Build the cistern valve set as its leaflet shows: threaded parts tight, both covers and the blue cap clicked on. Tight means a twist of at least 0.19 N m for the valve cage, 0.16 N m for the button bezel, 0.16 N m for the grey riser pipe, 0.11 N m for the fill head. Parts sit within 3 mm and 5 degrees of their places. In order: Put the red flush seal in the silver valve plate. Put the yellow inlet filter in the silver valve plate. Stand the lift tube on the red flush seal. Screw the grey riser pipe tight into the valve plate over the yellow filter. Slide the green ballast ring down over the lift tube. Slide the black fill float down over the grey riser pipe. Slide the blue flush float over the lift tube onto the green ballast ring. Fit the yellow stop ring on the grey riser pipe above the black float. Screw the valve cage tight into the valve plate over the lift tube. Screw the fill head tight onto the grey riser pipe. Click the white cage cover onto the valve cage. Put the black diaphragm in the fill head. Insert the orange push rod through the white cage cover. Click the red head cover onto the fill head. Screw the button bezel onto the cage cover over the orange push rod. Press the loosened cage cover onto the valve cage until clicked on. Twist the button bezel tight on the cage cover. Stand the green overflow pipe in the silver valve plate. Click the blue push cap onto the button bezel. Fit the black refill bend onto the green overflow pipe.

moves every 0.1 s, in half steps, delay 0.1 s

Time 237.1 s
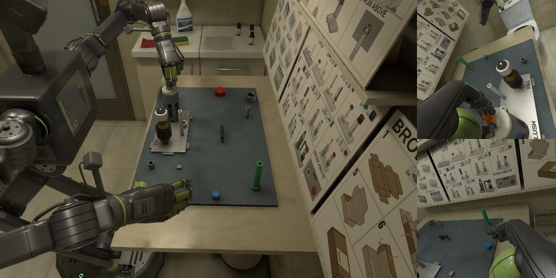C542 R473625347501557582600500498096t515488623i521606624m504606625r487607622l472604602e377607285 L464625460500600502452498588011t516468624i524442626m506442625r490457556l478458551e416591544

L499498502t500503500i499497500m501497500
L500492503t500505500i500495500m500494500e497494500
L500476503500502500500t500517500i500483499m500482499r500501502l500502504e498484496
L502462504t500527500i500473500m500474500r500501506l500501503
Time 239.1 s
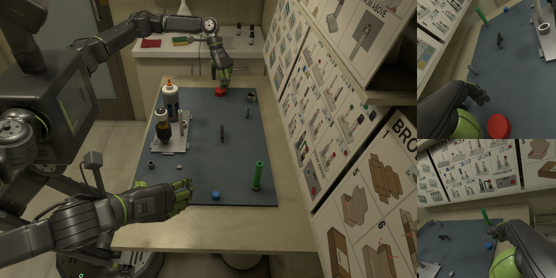C542 R474625347501557582600500498096t515488623i521606624m504606625r487607622l472604602e377607285 L510655508499600501453499588068t515495625i523412626m507411625r490459566l479461559e428604540

L502516504
hold
hold
hold
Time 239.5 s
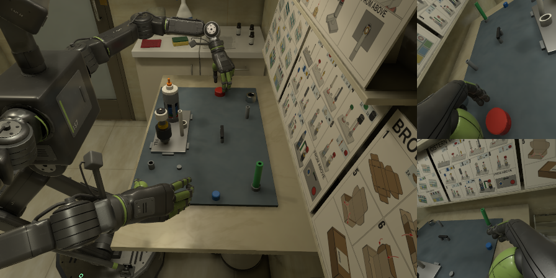C542 R473625347501557582600500498096t515488623i521606624m504606625r487607622l472604602e377607285 L511657508499600501453499588068t515495625i523412626m507411625r490459566l479461559e429604540

hold
hold
hold
L497496500
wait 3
L498506499t500496500i500504500m500505500
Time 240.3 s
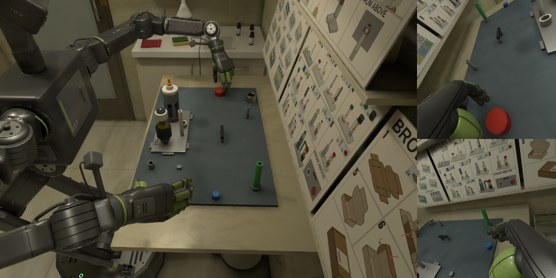C542 R474625347501557582600500498096t515488623i521606624m504606625r487607622l472604602e377607285 L511657508499600501453499588068t515495625i523412626m507411625r490459566l479461559e428604540

L497514497
L497522497m500505500
L498524499t500496500i501504500m500505500
L498520499i501504500m500505500
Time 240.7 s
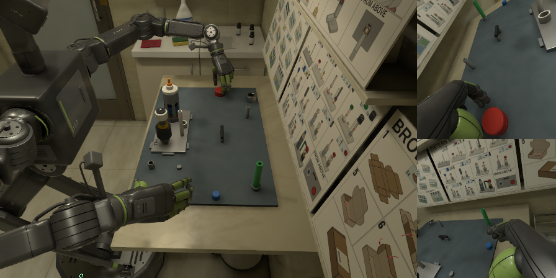C542 R474625347501557582600500498096t515488623i521606624m504606625r487607622l472604602e377607285 L511661508499600501453499588059t516491625i523416626m507417625r490459566l479461559e429606540

L497512500t499496500i500504500m500505500
Lt499496500i500505500m500505500
L499500502t500496500i500505500m500505500
Lt500496500i500505500m500505500
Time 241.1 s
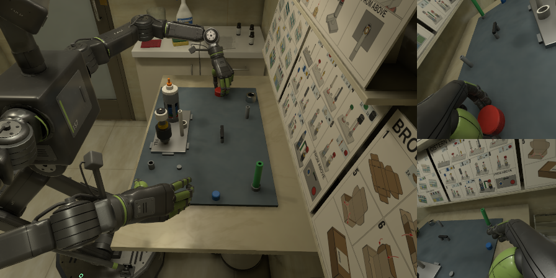C542 R474625347501557582600500498096t515488623i521606624m504606625r487607622l472604602e377607285 L511663508499600501453499588048t515486625i524422626m507423625r490459566l479461559e429607540

Lt500496500i500506500m500505500
Lt500496500i500506500m500505500
Lt500501500i500506500m499500500
Lt500498500i500501500m500501500
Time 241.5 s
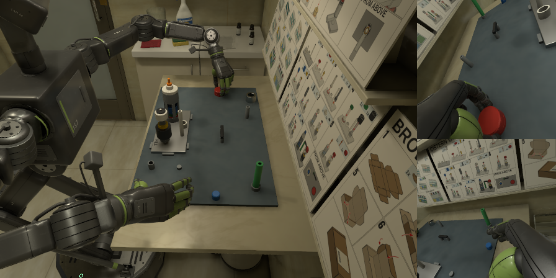C542 R474625347501557582600500498096t515488623i521606624m504606625r487607622l472604602e377607285 L511663508499600501453499588043t515485625i524428626m507427626r490459566l479461559e429607540

Lt501490499i499504499m500504499r500500499l500500499
Lt501481496i499506498m500508497r500500497l500500497
Lt502477495i499509497m499510496
L498494499t501480496i499510498m499510497r500500497
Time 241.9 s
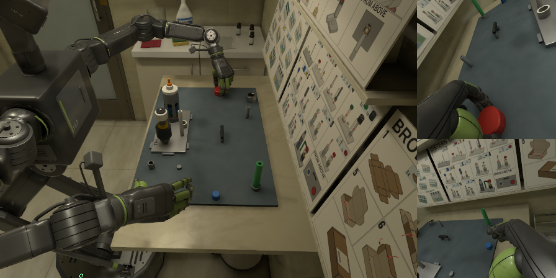C542 R474625347501557582600500498096t515488623i521606624m504606625r487607622l472604602e377607285 L511663508499600501453499588039t515482624i524428625m506427625r490459563l479461557e429607540

L497478497t501480496i499512498m499512497r500500497l501499498
L493460492m500512497l501499498
L482442475498498499500r500500497l501499498
L472430455498496499500l500500498e476468511
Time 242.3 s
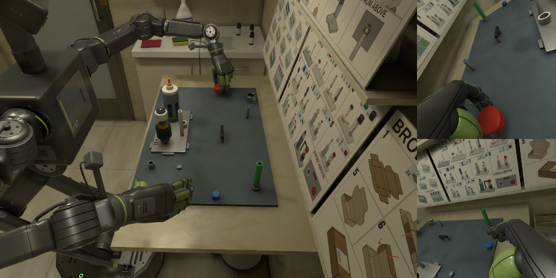C542 R474625347501557582600500498096t515488623i521606624m504606625r487607622l472604602e377607285 L509656505500600501453499588039t515482624i524428626m506427625r490459561l479460555e427604541

L464428440500496500500r500499497l500500498
L457432432500496500500
L455434428500496500500r500499497l500499498
L457434429499496502500
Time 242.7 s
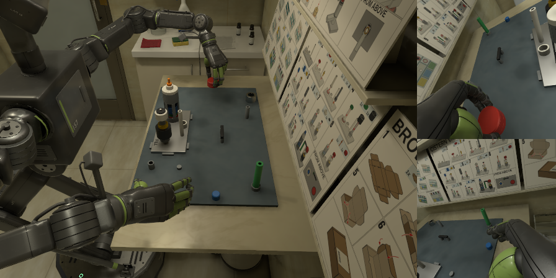C542 R473625347501557582600500498096t515488623i521606624m504606625r487607622l472604602e377607285 L501641491501600501450499586039t515482624i524428626m506427625r490458558l479459553e422598543

L457436429499496502500
L457436429500496500500r500499499l500499499e497468495
L455438428500496500500e499464492
L455444425499496502500e504466488
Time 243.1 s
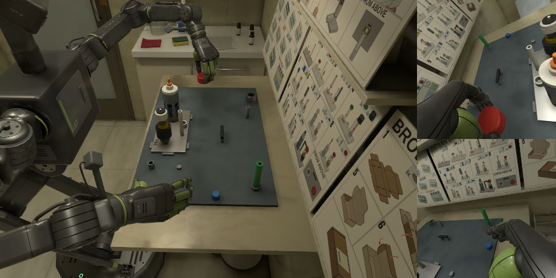C542 R473625347501557582600500498096t515488623i521606624m504606625r487607622l472604602e377607285 L492627476501600502447499585039t515482624i524428626m506427625r490458556l478458551e421592542

L450454421499496502500
L450462419500496500500
L448474415500496500500
L447484413499494502500e516462474
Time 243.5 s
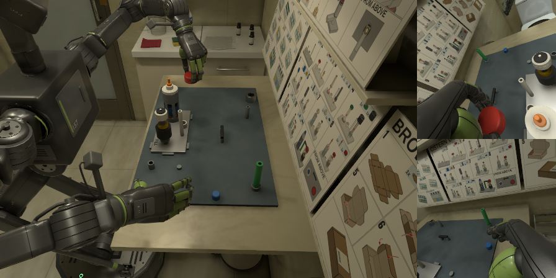C542 R473625347501557582600500498096t515488623i521606624m504606625r487607622l472604602e377607285 L481619458501600502444499583039t515482624i524428626m506427625r490458556l478458551e424585538

L447492413e518458468
L445498412500496500500e522456464
L447500413500494500500e525454456
L448500415e524452448
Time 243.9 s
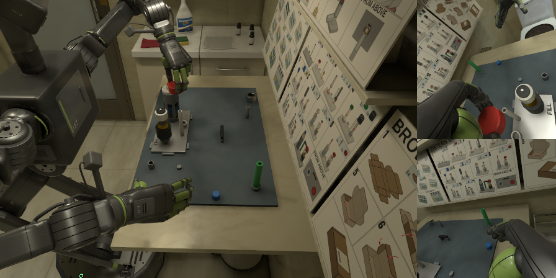C542 R473625347502557582600500498096t515488623i521606624m504606625r487607622l472604602e377607285 L469619438501600502440499580039t515482624i524428626m506427625r490458556l478458551e429575529

L453508424497496500500
L461516440
L478522467500498500500
L492526491500498500500
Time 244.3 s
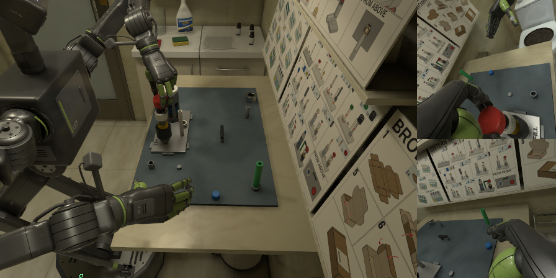C542 R473625347502557582600500498096t515488623i521606624m504606625r487607622l472604602e377608285 L461622424501600502439499579039t515482624i524428626m506427625r490458556l478458551e433568519

L499518502
hold
hold
L499498502
hold
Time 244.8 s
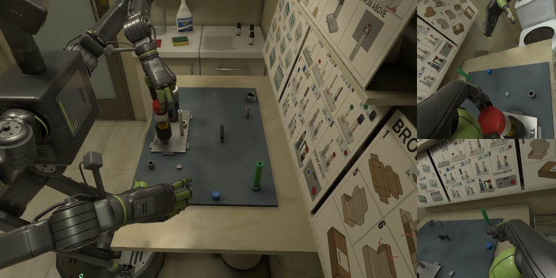C542 R473625347501557582600500498096t515488623i521606624m504606625r487607622l472604602e377608285 L461624424501600502438499579039t515482624i524428626m506427625r490458556l478458551e434568519

hold
L499498504
L501500506
hold
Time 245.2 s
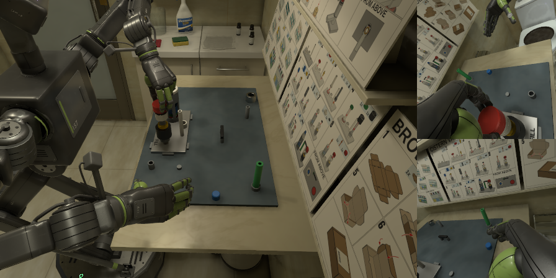C542 R473625347502557582600500498096t515488623i521606624m504606625r487607622l472604602e377608285 L461624425501600502438499579039t515482624i524428626m506427625r490458556l478458551e434568519

hold
hold
L499500502497500497500
L496504502495500496500
L496506502495500496500
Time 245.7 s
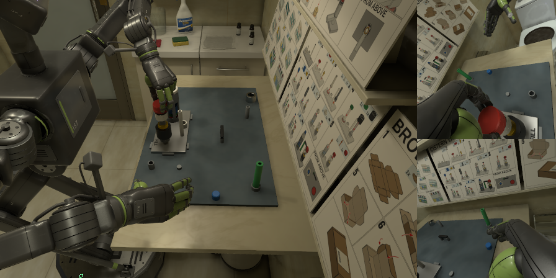C542 R473625347501557582600500498096t515488623i521606624m504606625r487607622l472604602e377608285 L461625425502600500438501579039t515482624i524428626m506427625r490458556l478458551e434569520

L497504503497500497500
L499502502
L499500502
hold
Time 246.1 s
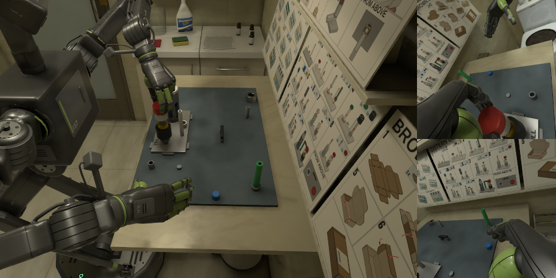C542 R473625347501557582600500498096t515488623i521606624m504606625r487607622l472604602e377608285 L461626424503600498438503579039t515482624i524428626m506427625r490458556l478458551e434570521

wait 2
L499500502
L499506502
L499510502
L499508502
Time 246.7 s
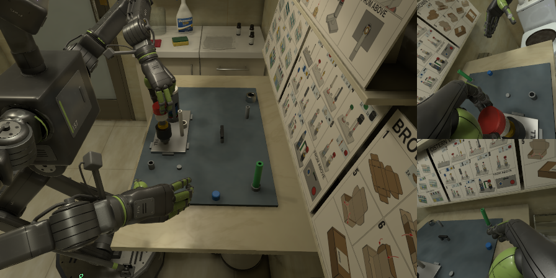C542 R473625347501557582600500498096t515488623i521606624m504606625r487607622l472604602e377608285 L461627424503600498438503579039t515482624i524428626m506427625r490458556l478458551e434570521

hold
hold
hold
L500504503
L500512503
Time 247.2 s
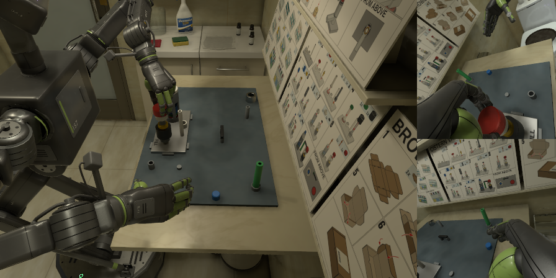C542 R473625347501557582600500498096t515488623i521606624m504606625r487607622l472604602e377607285 L461628424503600498438503579039t515482624i524428626m506427625r490458556l478458551e434570521

L497510503
L497506503500500500500
hold
Lt503479496r499499500
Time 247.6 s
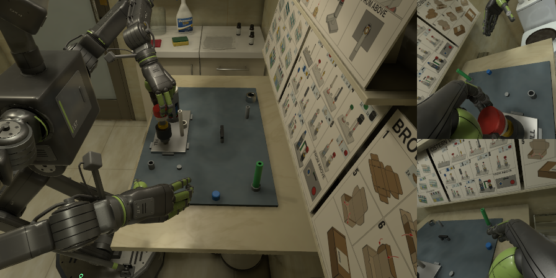C542 R473625347502557582600500498096t515488623i521606624m504606625r487607622l472604602e377607285 L461629424504600498438504579039t515482624i524429625m506428625r490457556l478458551e434571521

hold
L499500502e497492497
L499494502
L499494502
L497494503
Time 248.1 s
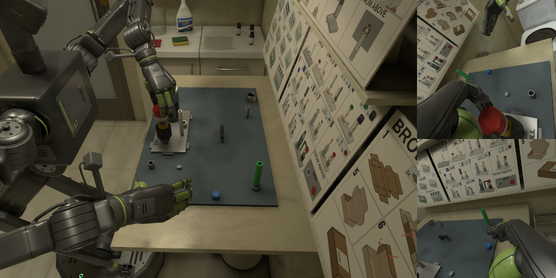C542 R474625347501557582600500498096t515488623i521606624m504606625r487607622l472604602e377607285 L461628424503600499438503579039t515482624i524429626m506428625r490457556l478458551e434570520

hold
hold
L497498503
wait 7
Lt502480496
L499496502500498500500t501491499i499505499m500505499
L499494502t500501500i500499500m500499500
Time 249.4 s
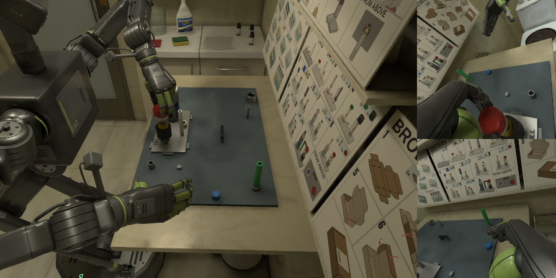C542 R474625347501557582600500498096t515488623i521606624m504606625r487607622l472604602e377607285 L461628424504600499438503579039t515482624i524428626m506427626r490457556l478458551e434570521

Lt500502500i500497500m500498500
L499490502t500504500i500496500m500496500
L499478502t500510500i500487500m500488500r500502502l500501502
L501466506500496500500t500511500r500502504
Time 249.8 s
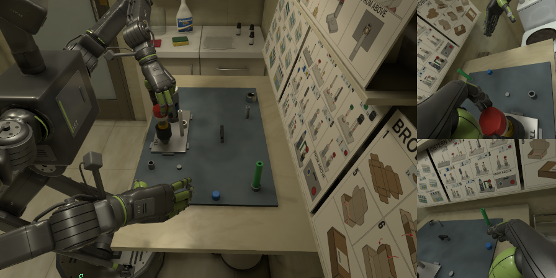C542 R473625347501557582600500498096t515488623i521606624m504606625r487607622l472604602e377607285 L461626424504600498438504578050t515487625i524423626m506422626r490457556l478458551e433569521

L516464518500484500500t500506500i500492500r500502507l501502506
L536470534500472500500t500501500l500501503
L557494551502464501500t500498500m500500499l501502505
L569518561502460501500t500498500r500500502e492506514
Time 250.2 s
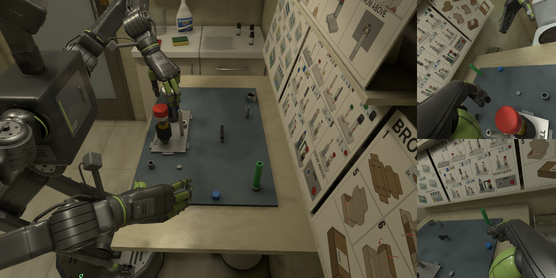C542 R473625347502557582600500498096t515488623i521606624m504606625r487607622l472604602e377607285 L469621431504600499424503565064t515493625i524415626m506414626r490459563l478460556e430568523

L573530566500458500500r500500502l501501503e494510513
L574528567500456500500r500500502e500512510
L574530565500456500500l500500501e505512504
L574530565500456500500
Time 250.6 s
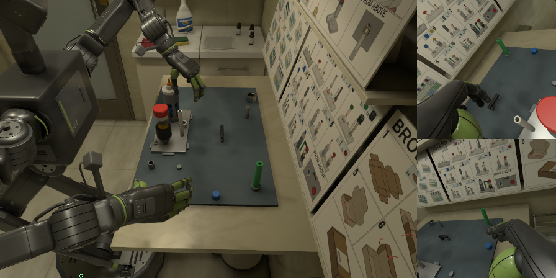C542 R473625347501557582600500498096t515488623i521606624m504606625r487607622l472604602e377607285 L485628445503600500407502537062t515492625i524415626m506415625r490459565l479461559e430571525

L573528566503456500500
L574528567503456500500
L574530565500458500500
L574530565500458500500e521508486
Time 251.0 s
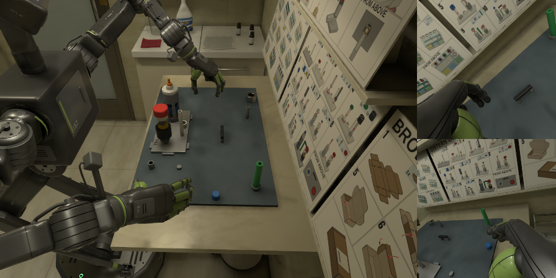C542 R473625347502557582600500498096t515488623i521606624m504606625r487607622l472604602e377608285 L501634459502600502400502505062t515492625i524415626m506415625r490459565l478461559e434574524

L574528565500456500500
L574528565500456500500
L573530566501458498500
L573528566501458498500e536534480
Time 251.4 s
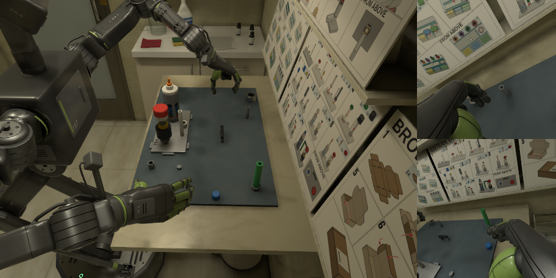C542 R474625347502557582600500498096t515488623i521606624m504606625r487607622l472604602e377607285 L518641473501600502404501473062t515492625i524415626m506415625r490459565l478461559e440577520

L573528566500456500500
L573528566500456500500
L571526562500458500500
L566526558501462498500
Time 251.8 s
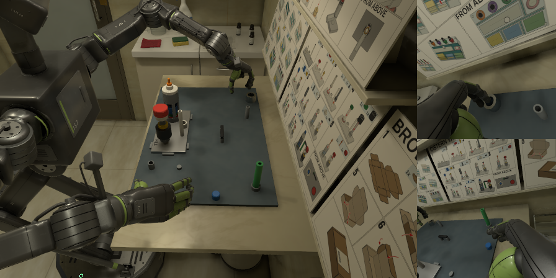C542 R474625347501557582600500498096t515488623i521606624m504606625r487607622l472604602e377607285 L534647487499600502418500443062t515492625i524415626m506415625r490459565l478461559e449585513

L552526547501468498500
L538524536501474498500
L522522520500480497500
L509520508500488497500
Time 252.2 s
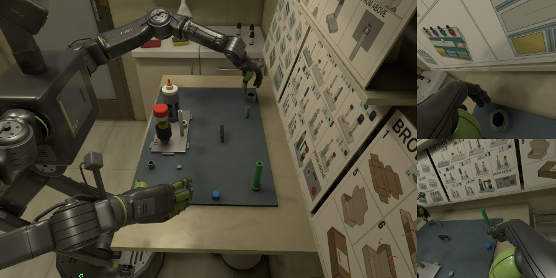C542 R474625347501557582600500498096t515488623i521606624m504606625r487607622l472604602e377607285 L543653495499600502431501427062t515492625i524415626m506415625r490459565l478461559e455592505

L502510504500494500500
L499502502
hold
hold
L497508500t500495500i500504500m500505500
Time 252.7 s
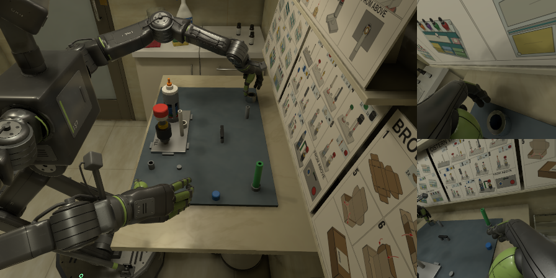C542 R473625347501557582600500498096t515488623i521606624m504606625r487607622l472604602e377607285 L544655495499600502433501426062t515492625i524415626m506415625r490459565l478461559e456593504

L497520500
L497532500m500505500
L499536502498500499500t500496500i500504500m500505500
L497530500t500496500i500505500m500505500
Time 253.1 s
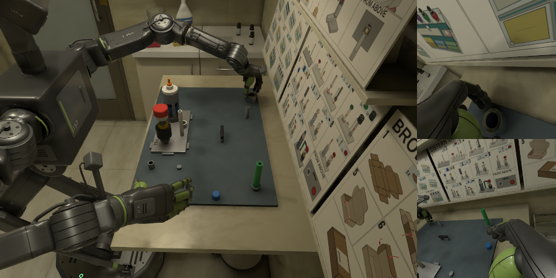C542 R474625347501557582600500498096t515488623i521606624m504606625r487607622l472604602e377607285 L543660495499600502433501426054t515488625i524418626m506420625r490459565l478461559e456596504

L497518503t500496500i500505500m500505500
L497508503t500496500i500506500m500505500
Lt500496500i500506500m500505500
Lt500496500i500506500m500505500
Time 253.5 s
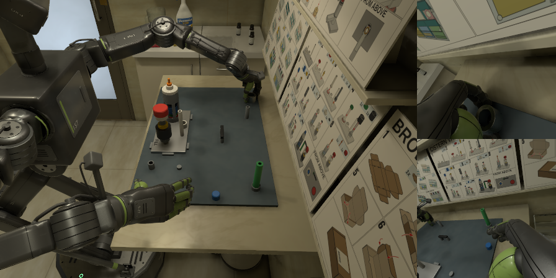C542 R474625347501557582600500498096t515488623i521606624m504606625r487607622l472604602e377607285 L543664495499600501433500426042t515483625i524425626m506426625r490459565l478461559e457598505

Lt500496500i500507500m500505500
Lt500495500i500507500m500505501
Lt500499500i500503499m499500500
Lt500495499i499503499m500501499
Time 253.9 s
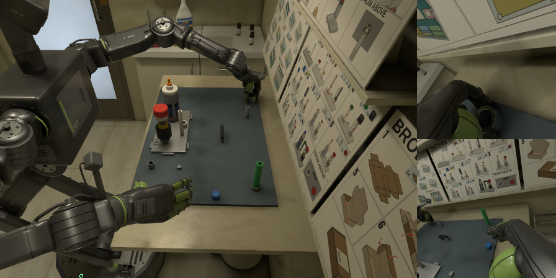C542 R474625347501557582600500498096t515488623i521606624m504606625r487607622l472604602e377607285 L543664495499600501433500426035t515481625i524430626m506431626r490459565l478461559e457598505

Lt501490498i499504498m500503498r500500498l501499498
Lt501487497i499506498m500505498r500500497
Ll501499497
L497498500t501488498i499508499m500506499r500500497
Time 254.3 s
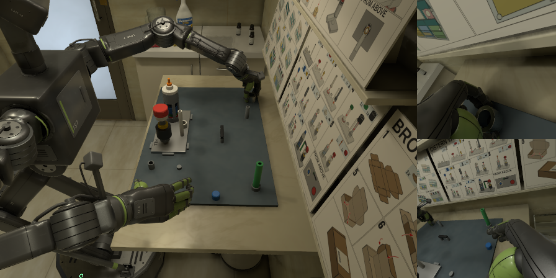C542 R474625347501557582600500498096t515488623i521606624m504606625r487607622l472604602e377607285 L543664495499600501433500426034t515479624i524430625m506431625r490459563l479460557e457598505

Lr500500497l501500498
Ll500500498
Lm500505498r500500497l500500498
hold
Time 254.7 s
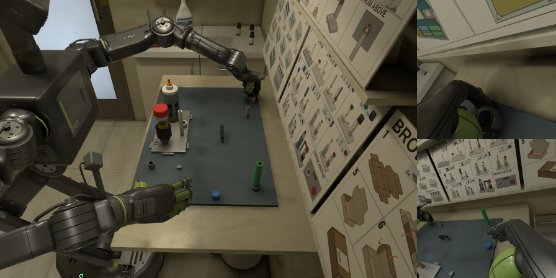C542 R474625347501557582600500498096t515488623i521606624m504606625r487607622l472604602e377607285 L543664495499600501433500426034t515480624i524431626m506431625r490459561l479460555e457598505

Lr500499497l500499498
L497486500
L493468499
L478448492501498498500r500499498l500499498
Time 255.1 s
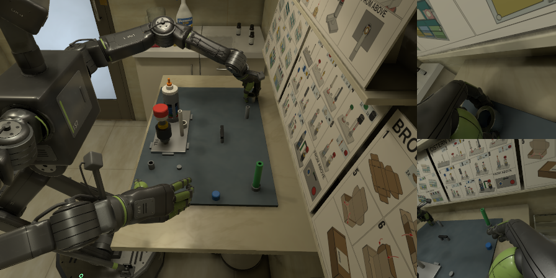C542 R474625347501557582600500498096t515488623i521606624m504606625r487607622l472604602e377607285 L543664495499600501433500426034t515480624i524431626m506431625r490459558l478459553e456597505

L455434482500496500500
L435430473500496500500
L423434468500494500500
L417438466499494502500
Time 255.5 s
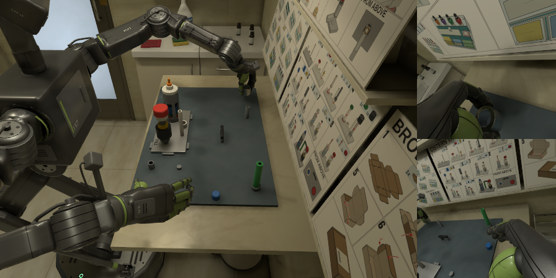C542 R473625347501557582600500498096t515488623i521606624m504606625r487607622l472604602e377607285 L533649490501600502435502424034t515480624i524431626m506431625r490458556l478458551e450586512

L417440466499496502500
L417438466499496502500e468456518
L415438465499494502500e468456511
L415438465500494503500e471460507
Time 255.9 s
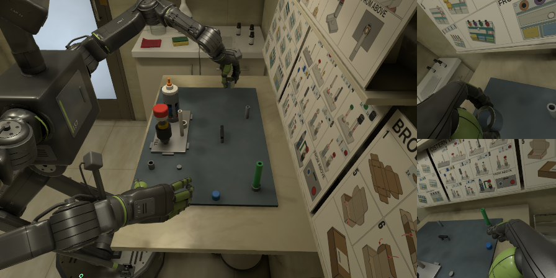C542 R474625347501557582600500498096t515488623i521606624m504606625r487607622l472604602e377607285 L515636482501600501438502421034t515480624i524431626m506431625r490458556l478458551e442577516

L417440466500494503500e472462503
L417438466
L414440467499496502500
L414444464499494502500e468452489
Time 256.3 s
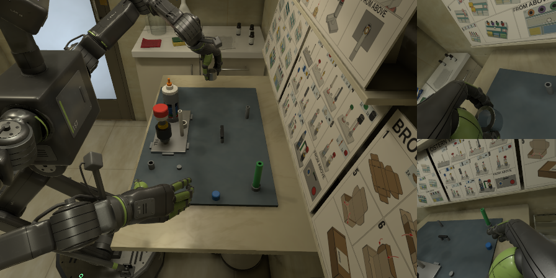C542 R474625347501557582600500498096t515488623i521606624m504606625r487607622l472604602e377608285 L497623475501600502441502419034t515480624i524431626m506431625r490458556l478458551e436569517

L409450463500494503500e461438479
L406460460500494503500e454432474
L405472459499494502500e459444475
L411492464500496503500e474464479
